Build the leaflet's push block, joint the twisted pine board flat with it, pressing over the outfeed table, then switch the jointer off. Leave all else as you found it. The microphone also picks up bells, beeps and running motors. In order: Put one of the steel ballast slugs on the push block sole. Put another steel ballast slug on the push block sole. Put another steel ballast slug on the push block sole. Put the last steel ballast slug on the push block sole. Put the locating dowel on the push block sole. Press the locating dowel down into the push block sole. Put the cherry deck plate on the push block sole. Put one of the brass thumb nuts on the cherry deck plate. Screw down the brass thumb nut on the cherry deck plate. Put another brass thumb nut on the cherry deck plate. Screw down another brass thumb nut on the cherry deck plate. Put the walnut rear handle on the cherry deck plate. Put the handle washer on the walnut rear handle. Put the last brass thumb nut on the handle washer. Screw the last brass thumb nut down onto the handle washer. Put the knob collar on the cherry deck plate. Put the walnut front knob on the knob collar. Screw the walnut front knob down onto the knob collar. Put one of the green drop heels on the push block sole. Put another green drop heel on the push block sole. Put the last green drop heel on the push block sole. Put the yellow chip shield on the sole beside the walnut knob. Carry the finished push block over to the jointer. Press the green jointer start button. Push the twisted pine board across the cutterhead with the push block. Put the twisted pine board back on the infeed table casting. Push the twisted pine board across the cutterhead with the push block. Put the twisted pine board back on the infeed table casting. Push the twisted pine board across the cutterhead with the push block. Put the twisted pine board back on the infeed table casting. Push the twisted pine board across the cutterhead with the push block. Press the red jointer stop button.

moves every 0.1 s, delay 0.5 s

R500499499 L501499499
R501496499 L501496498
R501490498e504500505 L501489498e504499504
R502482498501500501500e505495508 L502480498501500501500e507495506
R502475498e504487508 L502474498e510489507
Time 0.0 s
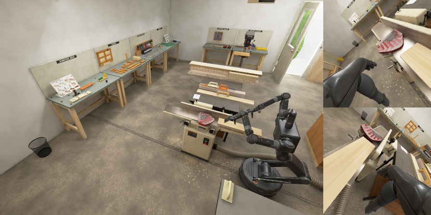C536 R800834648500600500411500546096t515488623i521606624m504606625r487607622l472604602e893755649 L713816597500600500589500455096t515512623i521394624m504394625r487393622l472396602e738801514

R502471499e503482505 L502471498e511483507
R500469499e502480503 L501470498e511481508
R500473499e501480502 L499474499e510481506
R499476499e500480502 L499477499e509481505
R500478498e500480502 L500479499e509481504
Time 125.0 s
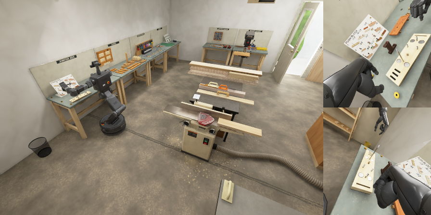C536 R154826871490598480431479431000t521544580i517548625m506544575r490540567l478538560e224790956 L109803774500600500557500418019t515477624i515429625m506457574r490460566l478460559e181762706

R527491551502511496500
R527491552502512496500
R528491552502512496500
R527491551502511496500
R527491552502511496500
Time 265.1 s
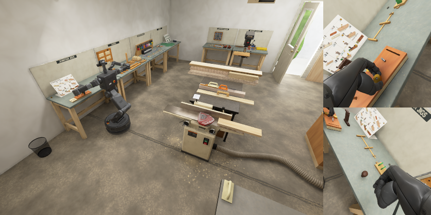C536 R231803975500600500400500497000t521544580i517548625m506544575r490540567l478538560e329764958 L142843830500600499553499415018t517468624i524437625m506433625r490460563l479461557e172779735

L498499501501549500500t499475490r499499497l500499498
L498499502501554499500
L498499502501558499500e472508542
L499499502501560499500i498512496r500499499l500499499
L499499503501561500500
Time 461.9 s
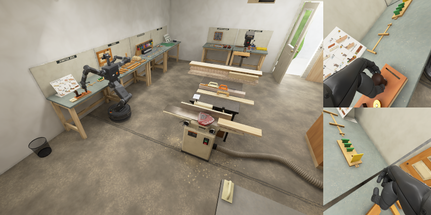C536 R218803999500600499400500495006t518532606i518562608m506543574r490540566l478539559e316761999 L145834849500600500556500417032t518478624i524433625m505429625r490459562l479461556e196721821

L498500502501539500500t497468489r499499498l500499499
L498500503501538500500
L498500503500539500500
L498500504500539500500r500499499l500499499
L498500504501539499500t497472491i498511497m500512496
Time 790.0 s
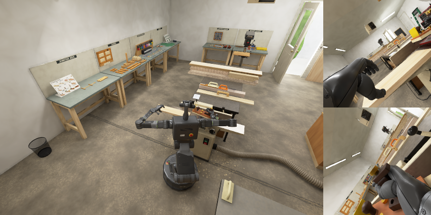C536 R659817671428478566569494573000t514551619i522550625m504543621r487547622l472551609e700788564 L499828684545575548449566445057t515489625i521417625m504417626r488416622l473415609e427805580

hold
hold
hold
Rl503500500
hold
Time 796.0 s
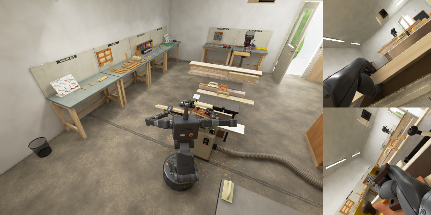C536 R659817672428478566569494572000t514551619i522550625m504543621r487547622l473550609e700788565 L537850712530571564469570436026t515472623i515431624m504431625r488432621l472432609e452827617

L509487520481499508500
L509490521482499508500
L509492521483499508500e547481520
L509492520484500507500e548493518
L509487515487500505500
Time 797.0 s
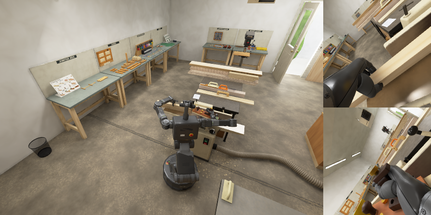C536 R659817672428478566569494573000t514551619i522550625m504543621r487547622l473550609e700788565 L544839729502600506457506410025t515471623i515431624m504431625r487433621l472432609e481781643

Rl501502501 L477460491503501499500t502456475i503530488e481482490
L472466489503501499500e475485487
Rl501500500 L470467488503501499500i500528489e475487487
L470467487502501499500i494522492e478488487
Rl502499499 L470467487502501498500t505453474l501504499e479490488
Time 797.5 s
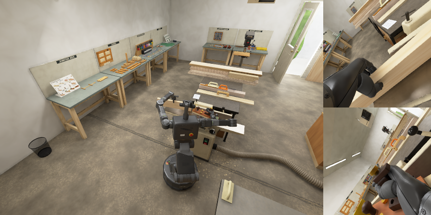C536 R659817671428477566569494573000t514551619i522550625m504543621r487547622l474550608e699788564 L544823730500600500457500410024t516471623i517432624m504432624r487434621l472432609e488777644

L471468487502501498500t508454474i497522491m500513495e479490485
L471468487503501499500
Rl502501500 L471469487i497525490
Rl502502501 L474472489502500499500
L481478492
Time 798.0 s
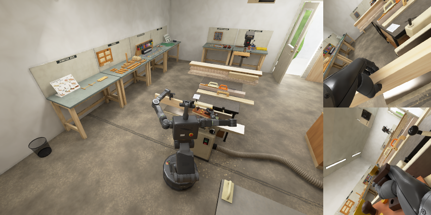C536 R659817672428478566569494573000t514551619i522550625m504543621r487547622l472550609e699788564 L530808726502600504455504411024t511472623i523433625m504432624r487431621l472430610e475769638

L489485494501501499500
Rl502500500 Lt508454474l500502500
L498495497
hold
hold
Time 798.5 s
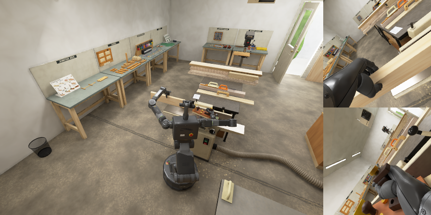C536 R659817671428478566569494573000t514551619i522550625m504543621r487547622l473551609e699788564 L517795721504600507454508411024t513472623i523433625m504432624r487433621l473433609e464765631

hold
hold
hold
L499494497501500500500
hold
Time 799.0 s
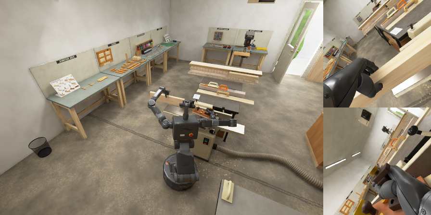C536 R659817672428478566569494573000t514551619i522550625m504543621r487547622l473551609e699788564 L515793721504600508454509412024t514472623i523432625m504433624r487433621l472433609e463765630

Lt507454474i497526489r500508498l500501500
Rl501500499
hold
Rl501500500 Li501528488l501500500
Rl502501501
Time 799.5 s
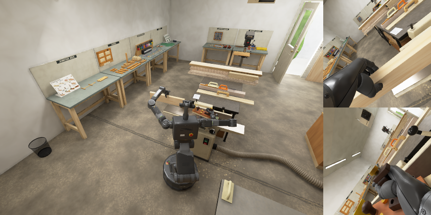C536 R659817672428478566569494573000t514551619i522550625m504543621r487547622l473551609e699788564 L515793720504600508454509412024t514472623i523432625m504433624r487433621l472433609e463765629

hold
Rl502500500 Li498528489m500511496r501503499
Rl502499499
Lt503454474i495526489r501508497l499501500
Rl502500500
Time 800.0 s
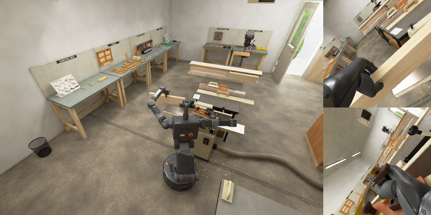C536 R659817672428478566569494573000t514551619i522550625m504543621r487547622l472551608e699788564 L515793720504600508454509412024t518471623i521431625m504433624r487436621l473434609e462765629

Rl502501500 Ll500503500
Li500528488l501500500
hold
Rl501501500 Lt502455474i502530487r501505499l500497500
Lt500455474r501504499l499500500
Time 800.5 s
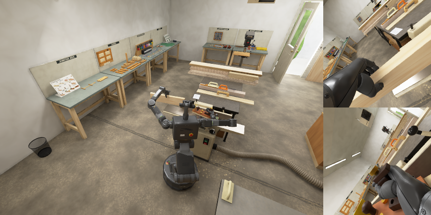C536 R659817672428478566569494573000t514551619i522550625m504543621r487547622l473550608e699788564 L515793720504600508453509412024t516472623i522432625m503433625r487434621l472433609e462765629

hold
Lr501504499l500502500
Rl502501500
Lt501455474i505531487r500503499l500499500
hold
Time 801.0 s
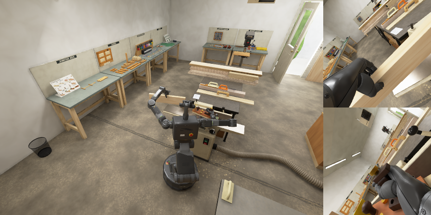C536 R659817672428478566569494573000t514551619i522550625m504543621r487547622l472551608e699788564 L515793720504600508454509412023t517471623i516432624m503434625r487436621l473433609e462765629

Lt500455474i503530487r500504499
Li500528488r501507498
Li497526490m501512495r501509497l500502500
Lt505453474i496522491l501505499
Rl502501500 Li498523491l501505499
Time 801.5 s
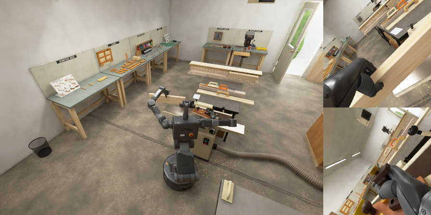C536 R659817672428478566569494573000t514551619i522550625m504543621r487547622l472552608e699788564 L515793720504600508454509412024t517471623i517432624m503434625r488436621l473434609e462765629

hold
hold
hold
Lt505453474i498525490l501501500
hold
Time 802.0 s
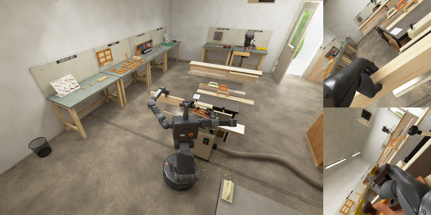C536 R659817672428478566569494573000t514551619i522550625m504543621r487547622l472552608e699788564 L515793720504600508453509412024t513473623i523433624m504433625r487433622l472432609e462765629

hold
Rl502501500
hold
hold
hold
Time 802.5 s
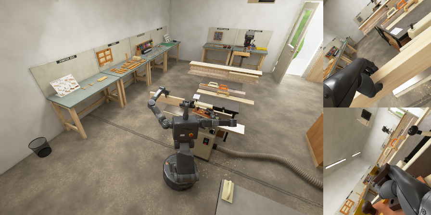C536 R659817672428478566569494573000t514551619i522550625m504543621r487547622l473553608e699788564 L515793720504600508454509412024t514472623i521433625m504433625r487434621l472433609e462765629

Lt506453474i499526489m501511495l500502500
hold
hold
Li502527489l499500500
Rl501501500 Ll500498500
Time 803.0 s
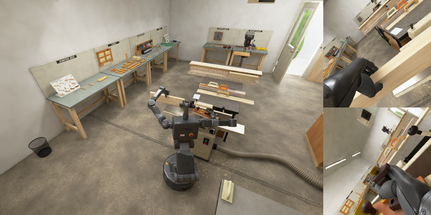C536 R659817672428478566569494573000t514551619i522550625m504543621r487547622l473553608e699788564 L515793720504600508454509412024t514472623i521433625m504433625r487434621l473433609e462765629

hold
hold
Li496525490l501501500
Lm500511496l501504500
Rl502500500
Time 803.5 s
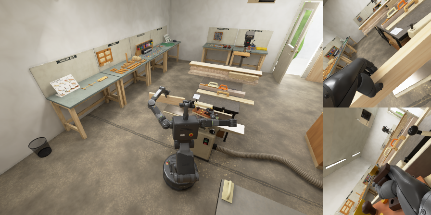C536 R659817672428478566569494573000t514551619i522550625m504543621r487547622l473553608e699788564 L515793720504600508454509412024t515472623i519432625m504434624r487436621l472435609e462765629

Li499526489l500502500
Lt505454474i500528489l500498500
hold
hold
Lt504454474l500501500
